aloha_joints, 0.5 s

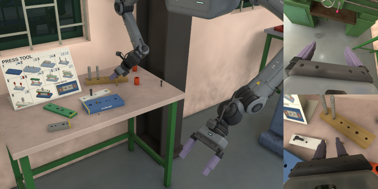R joints -15 57 -74 99 68 -71 -82, 118 -491 88, 18 -68 -71, -97 -25 0, 33. L joints 66 64 -123 94 14 -22 -89, 528 378 195, 73 -13 -67, -18 -98 0, 94. Torso joints 678. Base. Camera 1185 748 854, -64 -60 -48, -69 73 1
[1.153, 1.111, -2.150, 1.643, 0.247, -0.377, -1.560, 1.00, -0.270, 1.003, -1.298, 1.723, 1.185, -1.238, -1.430, 0.35, 0.678, 0.000, 0.000, 0.000]

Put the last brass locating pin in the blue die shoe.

[1.153, 1.110, -2.150, 1.643, 0.248, -0.378, -1.560, 1.00, -0.417, 0.955, -1.090, 1.644, 0.981, -1.276, -1.184, 0.35, 0.678, 0.000, 0.000, 0.000]
